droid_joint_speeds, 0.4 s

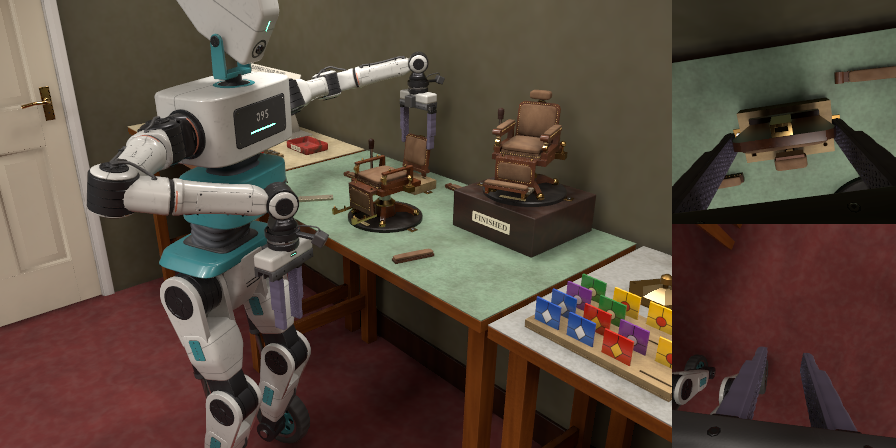R joints 94 65 -105 114 -93 79 -126, 406 -302 53, 0 0 -100, -8 -100 0, 40. L joints 114 104 -99 81 82 -103 43, 260 683 146, 0 0 -100, 92 -40 0, 111. Torso joints 393. Base. Camera 1087 -1219 753, -48 78 -40, 86 51 -4

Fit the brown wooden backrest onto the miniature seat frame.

[0.00, 0.00, 0.00, 0.00, 0.00, 0.00, 0.00, 0.69, 0.21, -0.08, 0.20, 0.40, 0.08, -0.46, 0.46, 0.21, -0.002, 0.000, 0.000, 0.000]
